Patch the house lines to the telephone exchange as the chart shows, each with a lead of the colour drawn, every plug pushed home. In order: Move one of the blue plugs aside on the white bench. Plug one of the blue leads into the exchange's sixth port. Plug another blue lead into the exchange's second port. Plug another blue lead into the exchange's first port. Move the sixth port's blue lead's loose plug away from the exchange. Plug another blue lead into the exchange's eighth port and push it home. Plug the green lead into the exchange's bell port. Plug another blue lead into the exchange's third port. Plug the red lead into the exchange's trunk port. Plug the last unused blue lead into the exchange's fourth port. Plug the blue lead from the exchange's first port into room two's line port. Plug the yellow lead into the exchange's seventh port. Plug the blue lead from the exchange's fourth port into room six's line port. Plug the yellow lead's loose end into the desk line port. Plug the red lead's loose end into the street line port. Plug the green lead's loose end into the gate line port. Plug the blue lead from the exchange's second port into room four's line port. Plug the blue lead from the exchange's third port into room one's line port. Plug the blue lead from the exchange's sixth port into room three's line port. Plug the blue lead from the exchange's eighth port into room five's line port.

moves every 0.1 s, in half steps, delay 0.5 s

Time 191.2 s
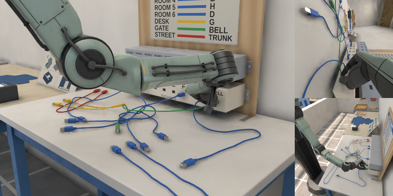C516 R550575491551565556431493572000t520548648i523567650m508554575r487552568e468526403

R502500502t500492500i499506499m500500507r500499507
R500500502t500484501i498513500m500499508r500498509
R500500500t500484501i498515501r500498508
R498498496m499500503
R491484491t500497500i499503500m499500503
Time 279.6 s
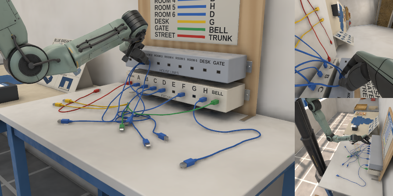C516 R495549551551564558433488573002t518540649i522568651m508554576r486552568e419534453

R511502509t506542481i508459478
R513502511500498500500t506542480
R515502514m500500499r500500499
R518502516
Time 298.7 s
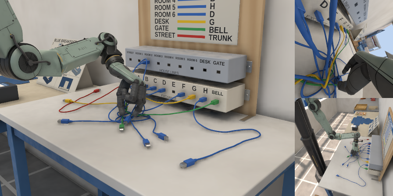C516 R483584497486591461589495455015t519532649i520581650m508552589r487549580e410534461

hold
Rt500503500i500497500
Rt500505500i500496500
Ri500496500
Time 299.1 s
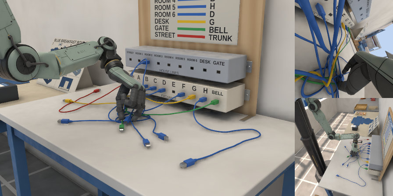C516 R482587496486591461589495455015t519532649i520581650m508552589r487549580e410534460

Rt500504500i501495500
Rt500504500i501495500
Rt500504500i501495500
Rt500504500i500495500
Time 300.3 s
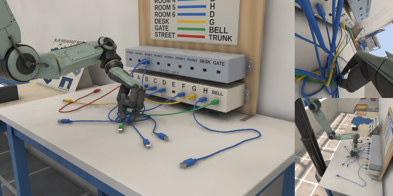C516 R482587496486591461589495455003t519540648i521572650m508552589r487549579e410534460

hold
Rm500500496r500501497
R500492498
R501474494i502484495m500500497r500501497
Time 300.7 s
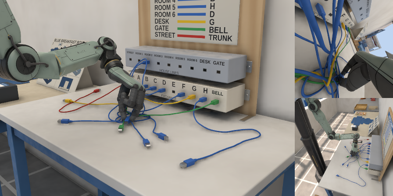C516 R482587496486591461589495455000t519542648i522571650m508553584r487549574e410534460

R499456492m500501498
R499448490500496500500
R501446486498490502500m500501499r500501499
R504448484498480504500
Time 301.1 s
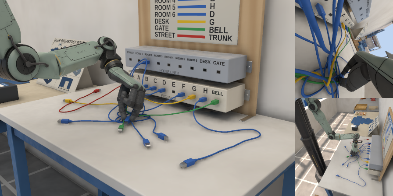C516 R482587496486591461589495455000t519542648i522571650m508553579r486550571e410534460

R505454486496466504500
R508462485494450503500
R510466485492440503500
R512466485492432503500
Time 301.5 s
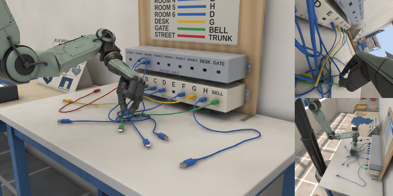C516 R482577494487591461590495457001t518543648i521571651m508554576r486551568e408535458

R514468485492430503500
R517468488490428501500
R523468492490430499500
R526468497492434497500
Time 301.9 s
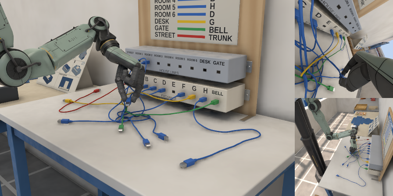C516 R484568491495590456598496481001t518543648i521571651m508554576r486552568e405537453

R528470499494438497500
R528472501494440497500
R530474503494442495500
R534474503494442495500
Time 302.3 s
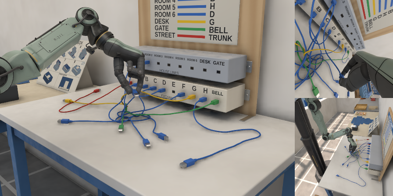C516 R489559488521586453592499540001t518543648i521571651m508554576r486552568e396539440

R538474504497442494500
R542472506497442494500
R545472509497440494500
R549472513497438494500
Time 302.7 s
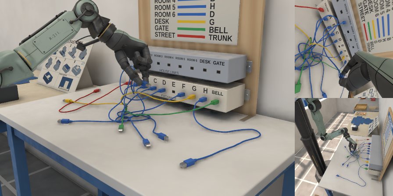C516 R495553488541583462567501574001t518543648i521571651m508554576r486552568e394540437

R559470516499434492500
R568468519499432492500
R570468521499432492500
R570470525501436494500
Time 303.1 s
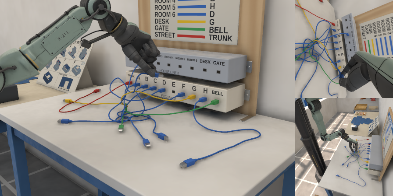C516 R504547490557580481529502596001t518543648i521571651m508554576r486552568e399539438

R561484528503446494500
R547504531502456496500
R527528531502470498500
R507546529
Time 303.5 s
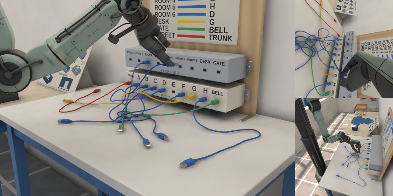C516 R517540495565575511480503598001t518543648i521571651m508554576r486552568e418536441

R495552526500498500500
R494546521
R495532514
R497514506
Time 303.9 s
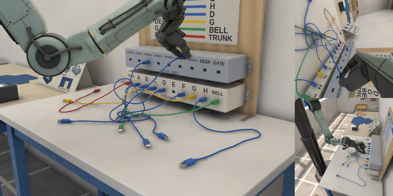C516 R530537503558572538441504581001t518543648i521571651m508554576r486552568e440526443

hold
hold
hold
R498500502
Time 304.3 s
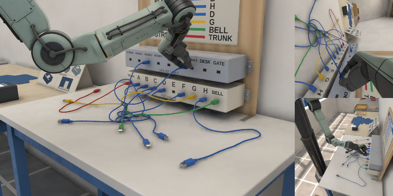C516 R530547509556571542437504577001t518543648i521571651m508554576r486552568e440526445

hold
R502500500500498500500
R504498498500496500500
R506498501500496500500
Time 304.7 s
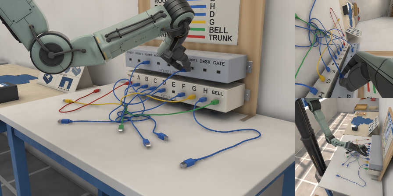C516 R530549510556571542437504577001t518543648i521571651m508554576r486552568e440526445

R506500505
R505500507500498500500
R507500507
R507498507
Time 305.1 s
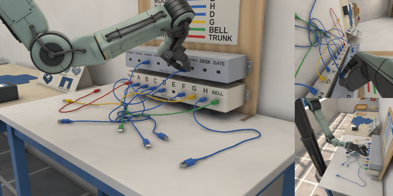C516 R530549510555571543436504576001t518543648i521571651m508554576r486552568e441526445

R507498507
R505500507
hold
hold
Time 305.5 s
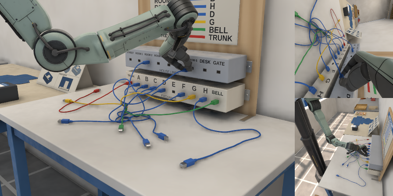C516 R532549511555571544434504575001t518543648i521571651m508554576r486552568e442524446

R504500504
R505502509t503524491i505474489m500500501r500500501
R509502511500498498500t504536484i507462481
R511502511t504537483i507461480
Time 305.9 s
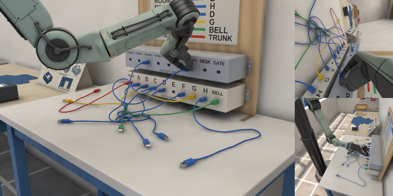C516 R532549512555571544434504575001t519543648i521571651m508554576r486552568e443524447

R511502513500498500500r500500499
R514502518i506462480m500500499
R516502518500498500500
R515504514500496500500
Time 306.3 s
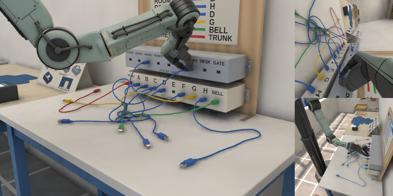C516 R533549513555571544434504575000t521543648i525570651m508554577r486552568e444523447

R513504509500496498500
R507502509500500498500
R501502508500504500500
hold
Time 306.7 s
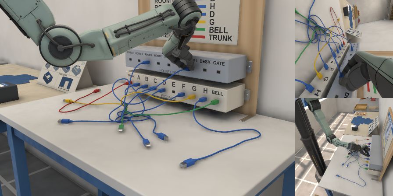C516 R534549514554572544433504574000t520543648i522570650m508554576r486552567e446522448

Rt505538482
hold
hold
R502500504t502520493i503480492
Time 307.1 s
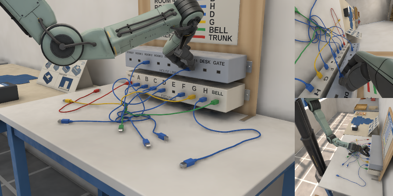C516 R534549514554572544433504574000t520543648i522570650m508554576r486552567e446522448

R500500502t499500500i500499500
Rt500499500i500501500
R500500502
R500500500t500500499i500501500
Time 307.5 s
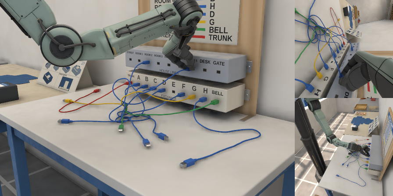C516 R534549514554572544433504574000t520543648i522570650m508554576r486552567e446522448

R498498498
R491484493t500496500i499504500m500500501r500500501
R483468486t500491500i499509499m500501504r500498505
R476460483498502502500i499508499m500500506r500497508
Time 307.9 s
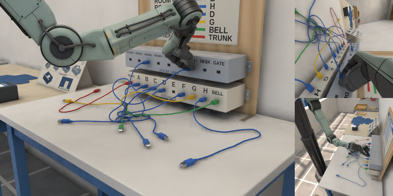C516 R534548514554572544433504574004t520540649i522572650m508554576r486552567e445522448

R469460485498502504500t500495501i499504500m500499505r500497508
R458474496497504510500t500499500m500498508r500499506
R445490508498510518500r500500504
R427506525497516526500t500501500m500501504r500500503
R410520535497520534500m500500503
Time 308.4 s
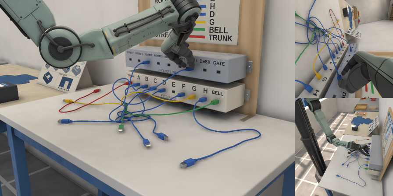C516 R532544512554572544433504574013t519535648i521578650m508554578r487550570e444523447

R401528540498524540500
R397530542502526542500
R397530542502526542500
R399532544502526542500
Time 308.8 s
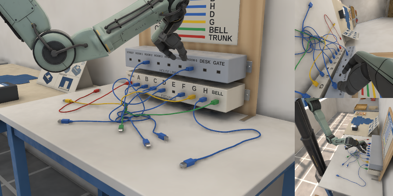C516 R521539511549578540438499578015t519532648i520580650m508552587r487548578e437527447

R401532546502526542500
R401534548502528542500
R401536548500528542500
R403536548498528542500
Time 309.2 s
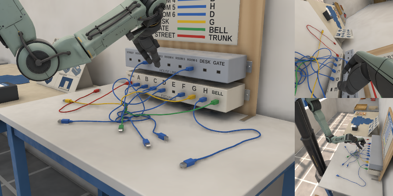C516 R498546519530590530456485589015t519532649i520580650m508552589r487548580e424533448

R405536548497528544500
R405538548497530546500
R406542551495532546500
R410544555493532548500
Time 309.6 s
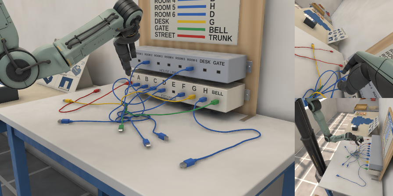C516 R474554529506596526483476595015t519532649i520580650m508552589r487548580e410537446

R414546557493532550500
R420548558493534548500
R435548550496530540500
R452548539499522532500
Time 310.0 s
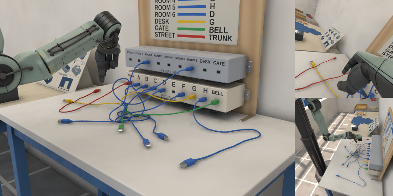C516 R452562540479595524513479597015t519532649i520580650m508552589r487548580e400539443

R471548523502514520500
R487542511503506510500
R496524504502502504500
R500506502
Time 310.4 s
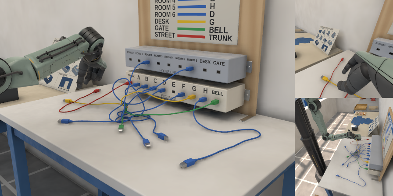C516 R432572552452584526541496591015t519532649i520580650m508552589r487548580e396539442

hold
hold
R489506505500502500500
R479512510500504500500
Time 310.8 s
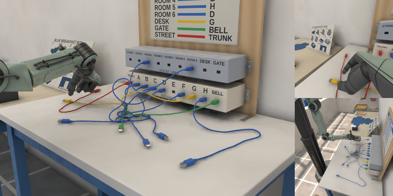C516 R425581556443577530549502587015t519532649i520580650m508552589r487548580e395539441

R472516513500504500500
R471518513500504500500
R479520510
R487522507502502500500
R494524503502502500500
